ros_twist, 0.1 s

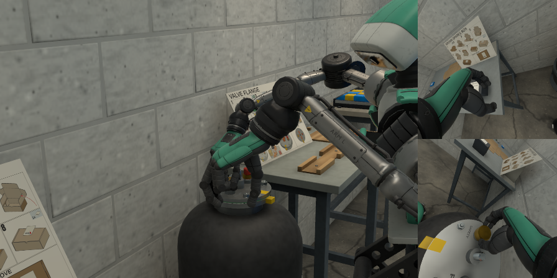R 522 -138 73, -1 1 -100, 34 94 0, 34, tips 16 22 124, 24 72 126, 6 71 125, -10 43 56, -22 42 51. L 339 399 231, 0 -1 -100, -99 -17 1, 44, tips 15 -17 125, 24 -76 125, 6 -77 125, -10 -40 66, -22 -39 60. Base. Camera 90 1193 567, 34 -91 -26, -94 -34 -3

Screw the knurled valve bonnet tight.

right_twist: {linear: {x: -0.007, y: 0.003, z: 0.006}, angular: {x: -0.01, y: 0.01, z: 0.65}}
right_gripper: {position: 0.034}
right_thumb: {thumb_x: -0.004, thumb_y: -0.036, thumb_z: 0.005}
right_index: {index_x: 0.005, index_y: 0.025, index_z: 0.005}
right_middle: {middle_x: 0.000, middle_y: 0.025, middle_z: 0.005}
right_ring: {ring_x: 0.000, ring_y: 0.000, ring_z: 0.000}
right_little: {little_x: 0.000, little_y: 0.000, little_z: 0.000}
left_twist: {linear: {x: 0.000, y: 0.000, z: 0.000}, angular: {x: 0.00, y: 0.00, z: 0.00}}
left_gripper: {position: 0.044}
left_thumb: {thumb_x: 0.000, thumb_y: 0.000, thumb_z: 0.000}
left_index: {index_x: 0.000, index_y: 0.000, index_z: 0.000}
left_middle: {middle_x: 0.000, middle_y: 0.000, middle_z: 0.000}
left_ring: {ring_x: 0.000, ring_y: 0.000, ring_z: 0.000}
left_little: {little_x: 0.000, little_y: 0.000, little_z: 0.000}
cmd_vel: {linear: {x: 0.000, y: 0.000}, angular: {z: 0.00}}
